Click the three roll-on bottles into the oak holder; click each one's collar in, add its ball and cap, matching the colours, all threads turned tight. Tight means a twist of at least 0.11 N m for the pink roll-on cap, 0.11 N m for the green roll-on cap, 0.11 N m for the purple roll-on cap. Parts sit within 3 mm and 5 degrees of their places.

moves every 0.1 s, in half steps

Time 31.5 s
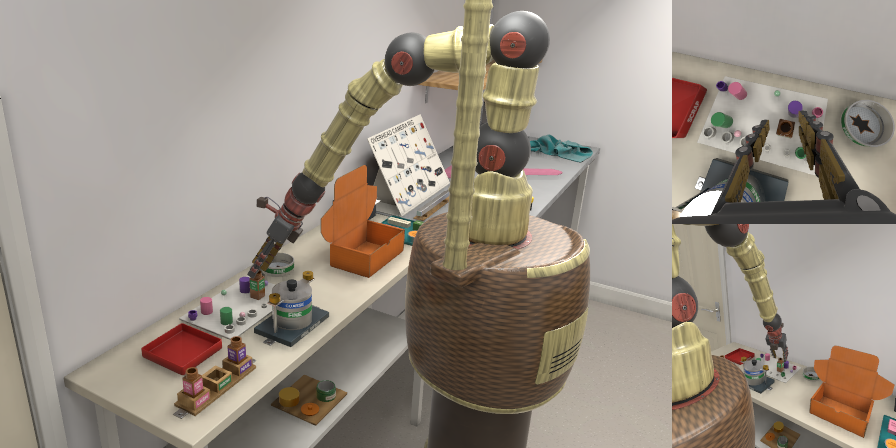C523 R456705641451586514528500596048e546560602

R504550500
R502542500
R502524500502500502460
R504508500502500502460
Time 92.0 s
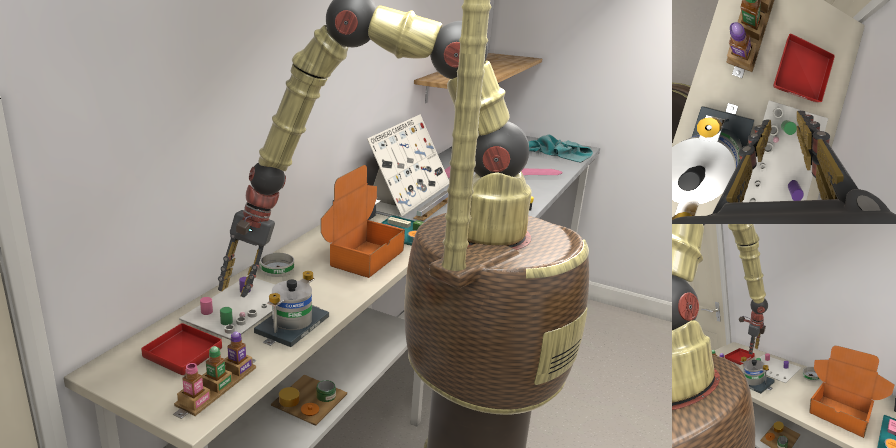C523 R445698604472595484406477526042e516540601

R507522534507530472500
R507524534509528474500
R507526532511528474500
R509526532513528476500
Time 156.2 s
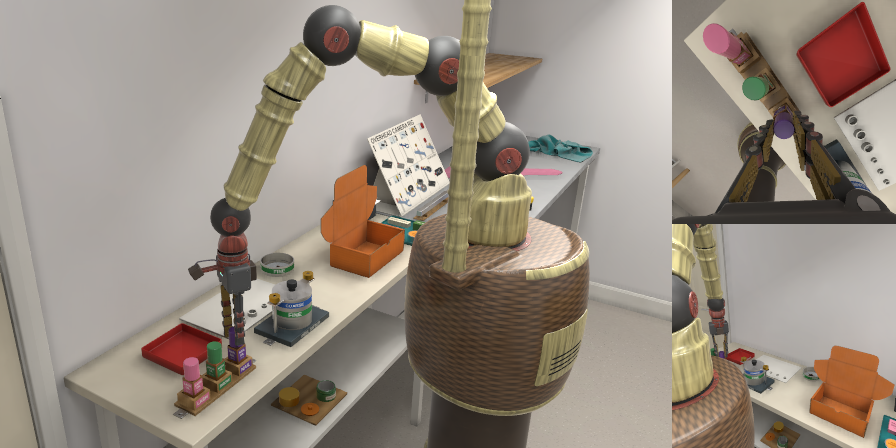C523 R451703561500600500459500591029e505544568

R504496500500492500500
R502494498500456500500
R500494498500416500500
R500496500500394500500
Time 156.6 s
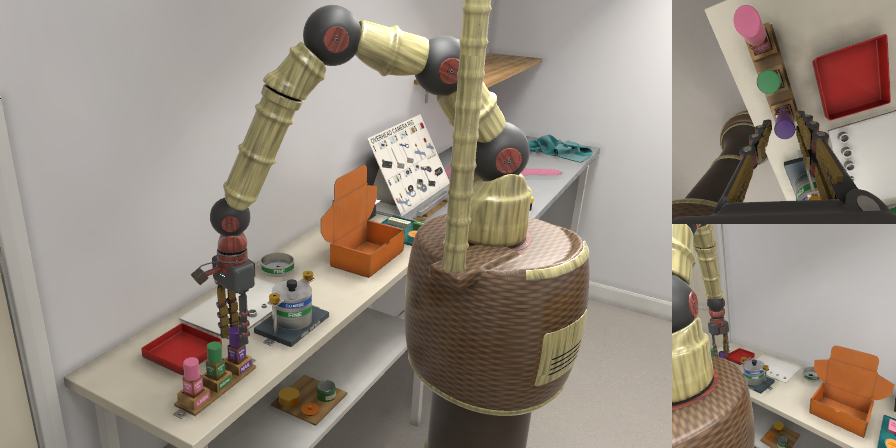C523 R451703561500600500427500569040e505544568

R502496500500390500500
R504496500500390500500
R504496500502390500500
R502496500502390500500
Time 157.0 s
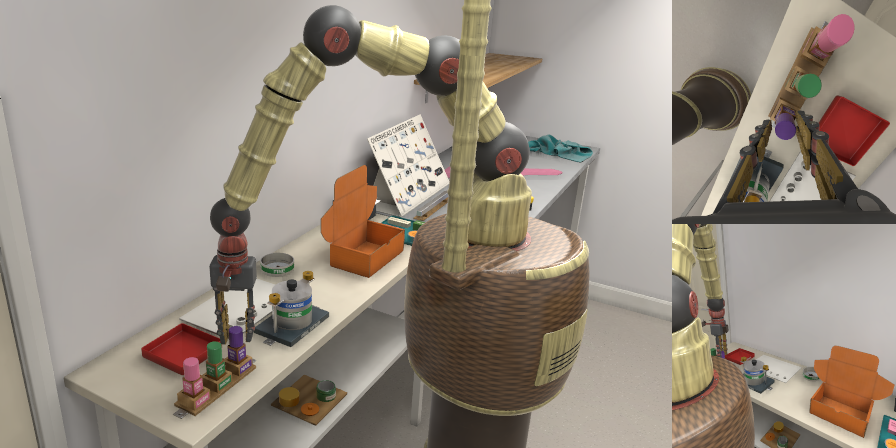C523 R451703561500600501400500498040e505544567

R502496500500390500500
R502496500500388500500
R504496502500388500500
R502496500500390500500
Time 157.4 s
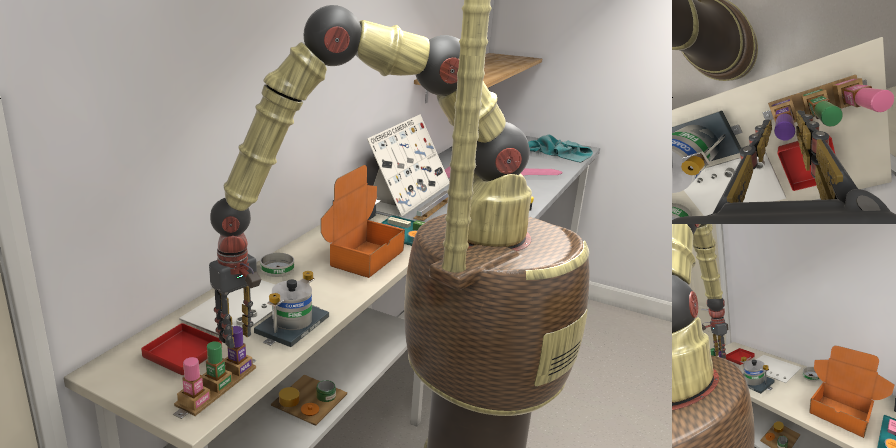C523 R451703561500600501424500435040e506544567

R502496500500390500500
R502496500500390500500
R502496500502390500500
R504496500502390500500
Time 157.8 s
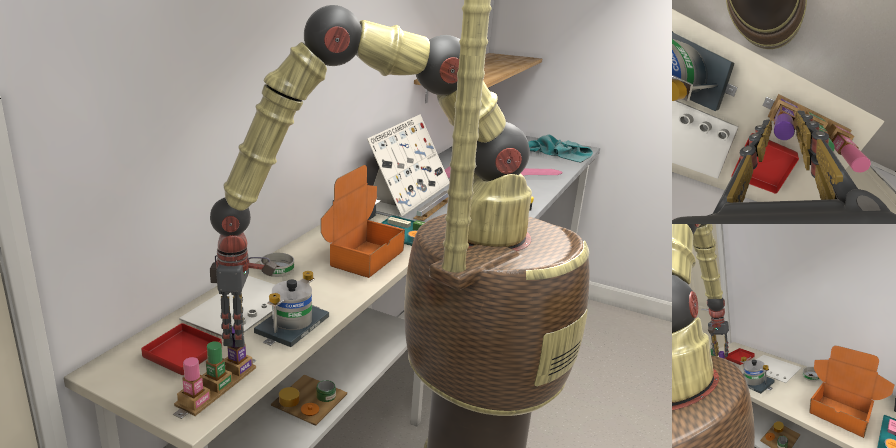C523 R451703561500600501502501400040e506544568

R504498500500388500500
R504498500500388500500
R502498500500390500460
R502496500500390500500
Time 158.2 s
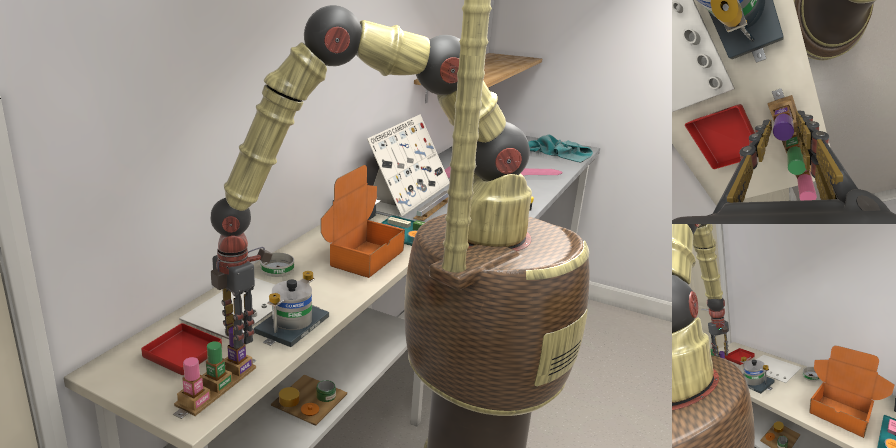C523 R451703561500600500572500430040e506544568

R504496500500396500500
R504496500500432502500
hold
R504496500500496500500
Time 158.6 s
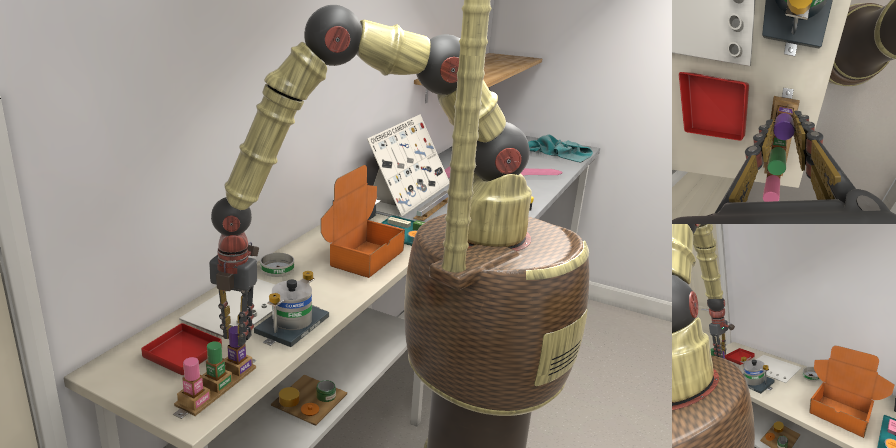C523 R451703561499600500593501464030e506543568

hold
hold
hold
hold
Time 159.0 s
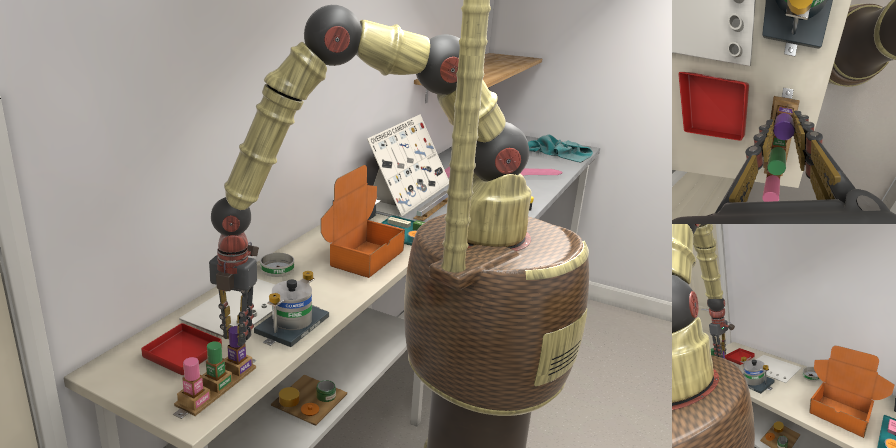C523 R451703561499600500593501464029e506543568

R506498500500508500500
R506498500500542500500
R506498500500580500500
R506498500500604500500
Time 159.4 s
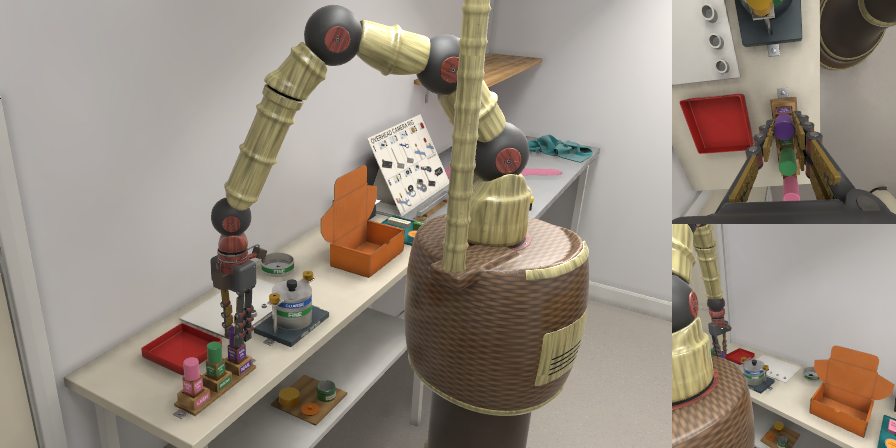C523 R451703561499600500575501433029e506544568

R506498500500608500500
R506498500498608500500
R504498500498608500500
R504498500500610500500
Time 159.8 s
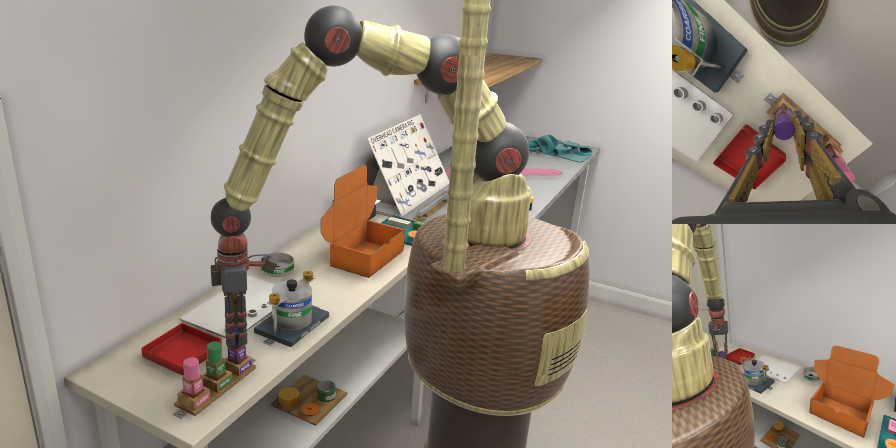C523 R451703561499600501509501400029e506544568

R504498500500610500500
R504498500498608500500
R504498500498606500500
R504498500500606500500
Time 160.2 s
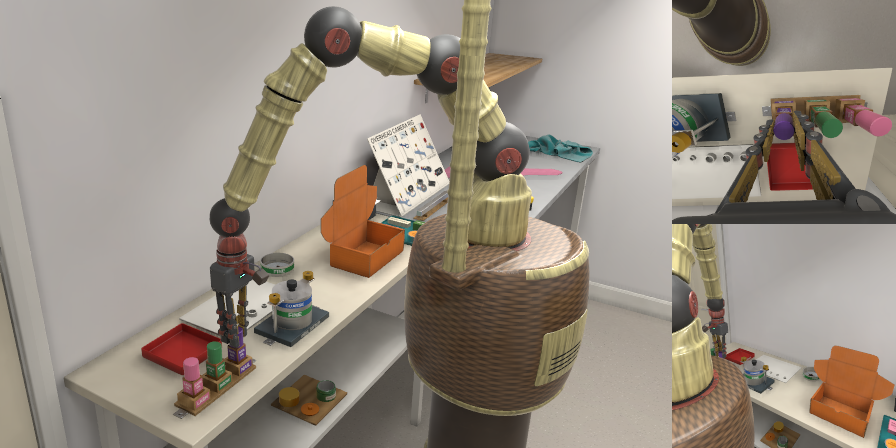C523 R451703561500600501445501417029e506544567

R504498500500606500500
R504498500498608502500
R504498500498608502500
R504498500500606500500
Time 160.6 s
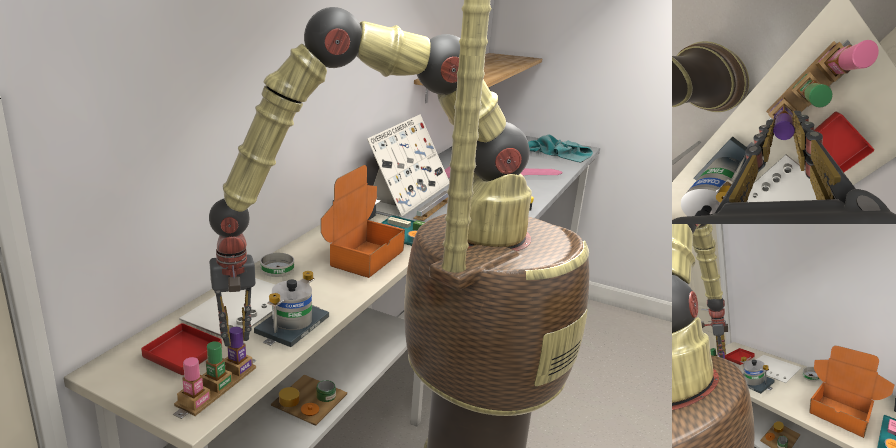C523 R451704561500600501403500477029e506544567

R504498500500606500500
R506498500500606502500
R506496502500604502500
R506496502500588500500
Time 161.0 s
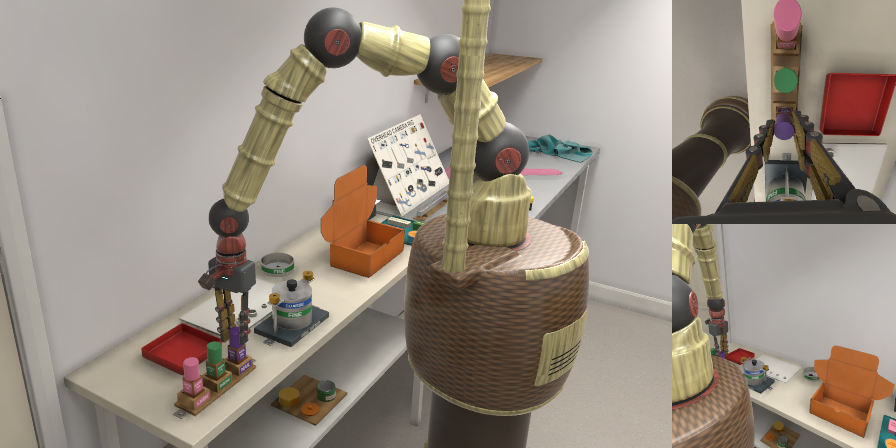C523 R451704561501600500413500549029e506545568

R506496502500572500500
R506496500500562502500
R506496500500556500500
R506496500500536500500
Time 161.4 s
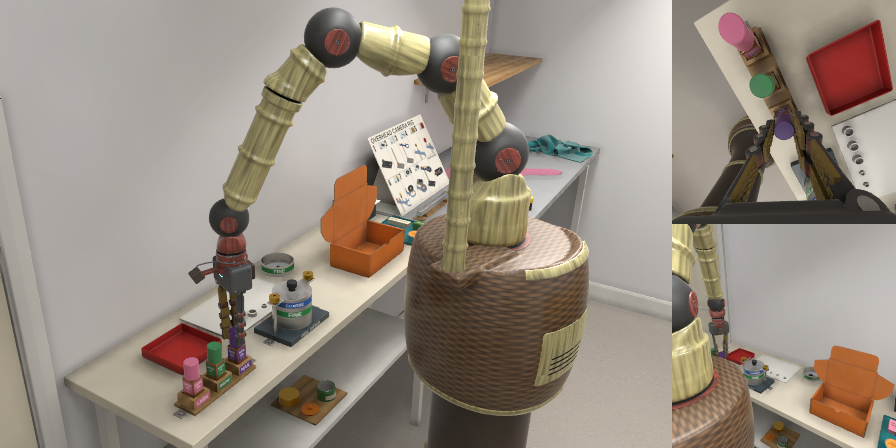C523 R451704561500600500447500585029e506545568

hold
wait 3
R506496500500500500514
hold
hold
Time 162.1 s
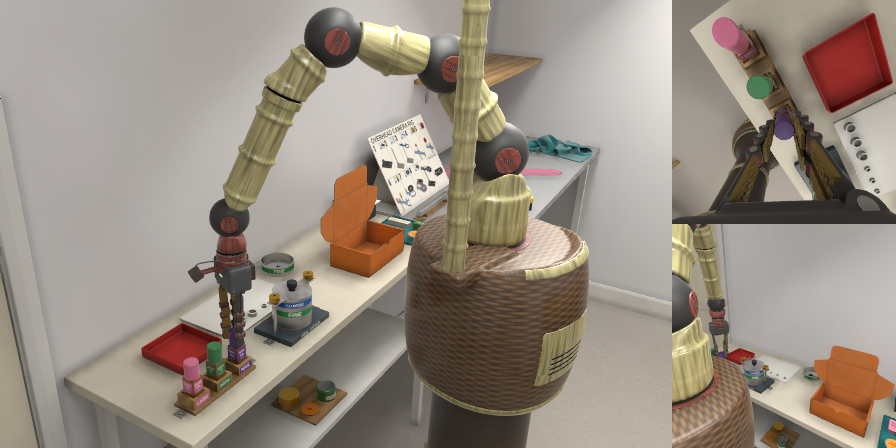C523 R451704561500600500450500586029e506545568

hold
hold
hold
hold
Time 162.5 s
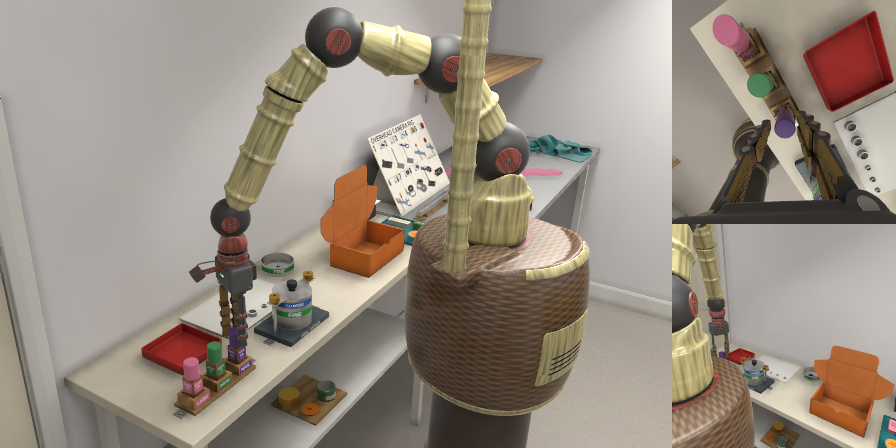C523 R451704561500600500450500586043e506545568

hold
R502492500
R502472500
R504444502500500502500
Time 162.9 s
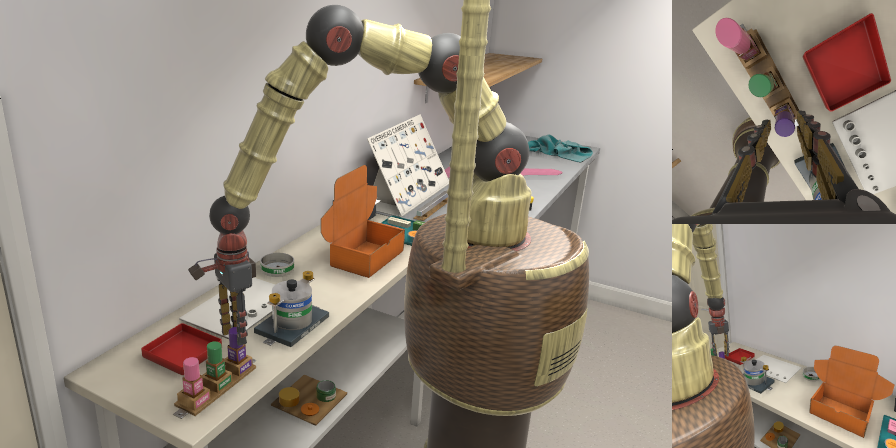C523 R451701561500600500450500586043e507543568

R514414502490500510500
R528398501481500521500
R534410501475500525500
R534430503475500525500
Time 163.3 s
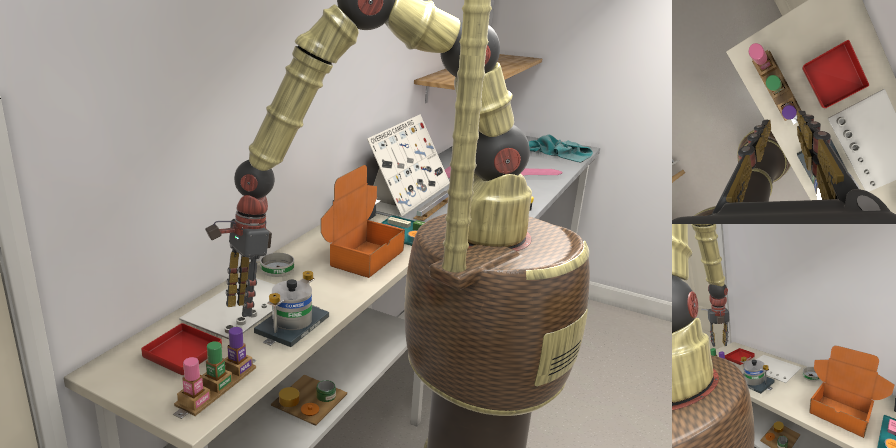C523 R455684561488599489449503586043e521528573

R532450503475500523500e559468534
R528452503475500523500
R528452501475500523500
R526452499477500523500e575496525
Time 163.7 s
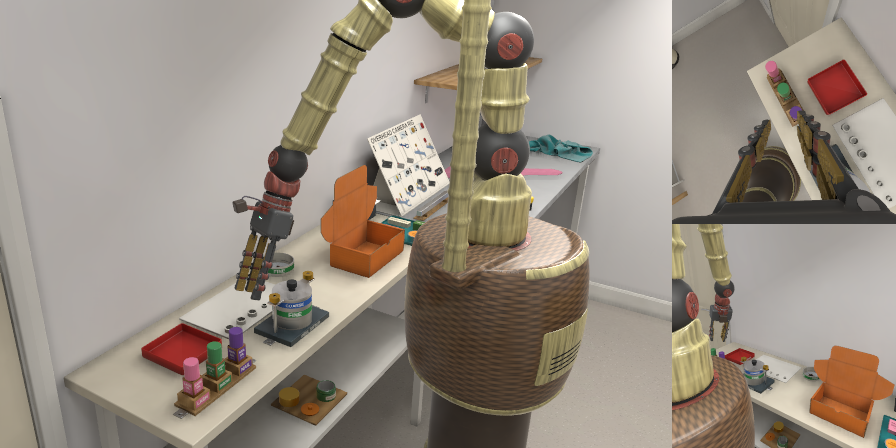C523 R461673561470591470448511585043e538523580

R520468499487500514500
R508486500
hold
hold
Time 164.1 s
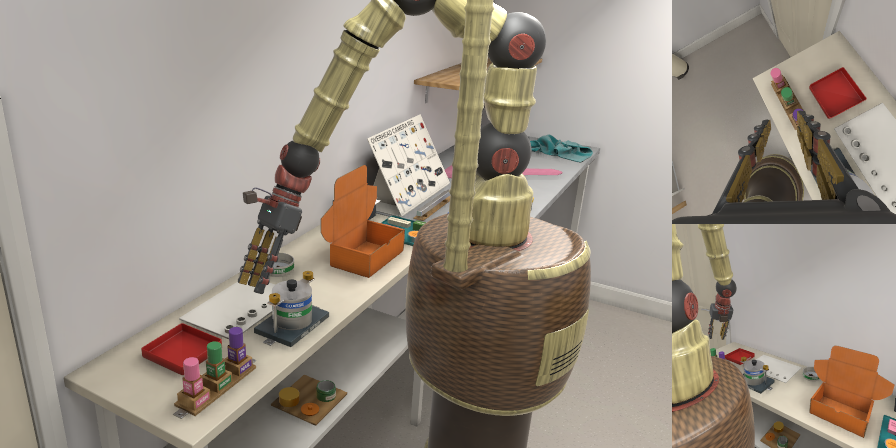C523 R463671561466588467448512584043e543522581

R504498500
hold
hold
hold
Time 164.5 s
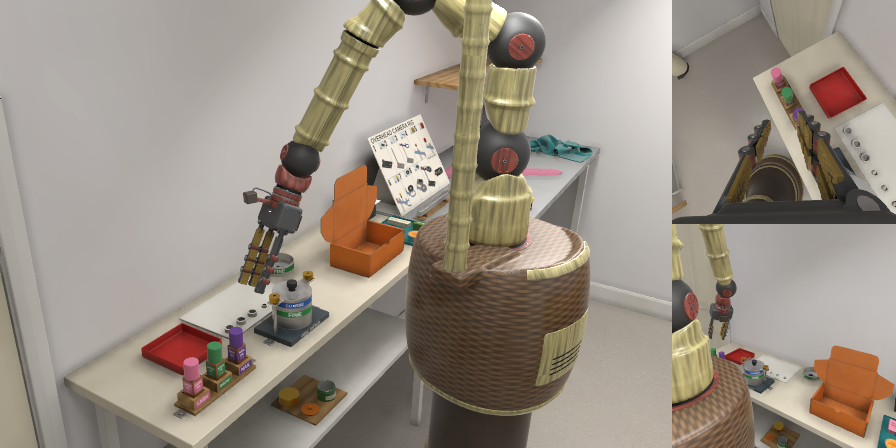C523 R463671561466588467448512584043e544522581

hold
hold
hold
hold
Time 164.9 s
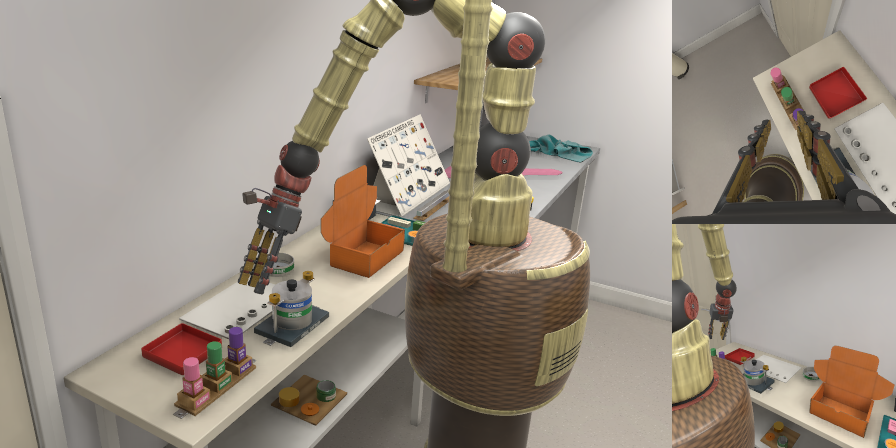C523 R463671561466588467448512584043e544522581

hold
hold
hold
hold
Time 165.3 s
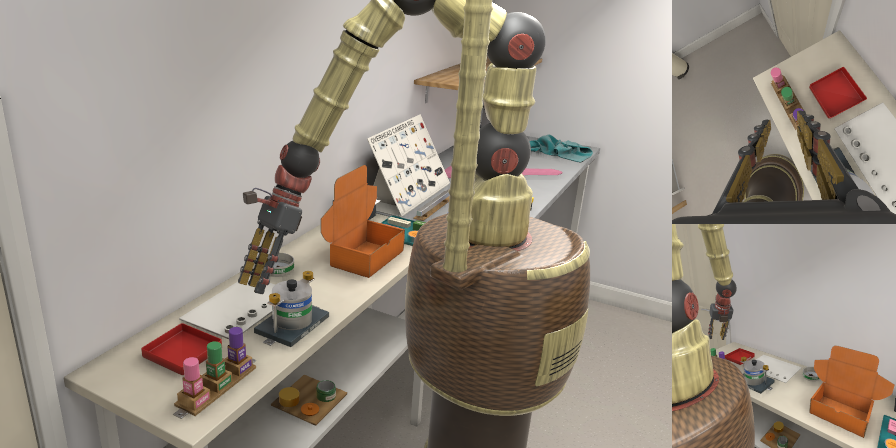C523 R463671561466588467448512584043e544522581

hold
hold
hold
hold
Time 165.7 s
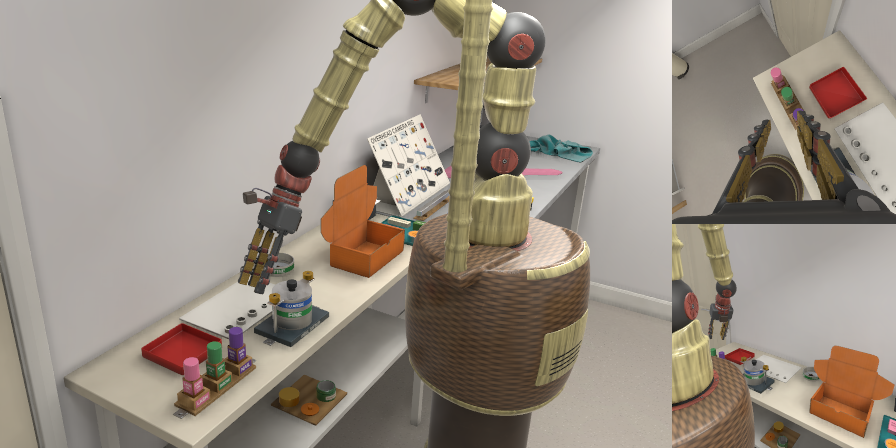C523 R463671561466588467448512584043e544522581

done
